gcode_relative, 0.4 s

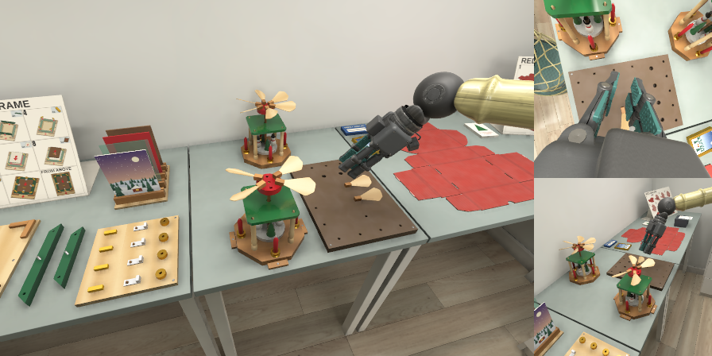R 679 -107 169, 4 55 -84, 100 -7 0, 23. Camera 133 14 574, 74 13 -66, 17 -99 0

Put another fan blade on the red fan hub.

G91 G1 X25.6 Y-39.9 Z-70.7 A-0.4 B0.1 C23.0 S23.5
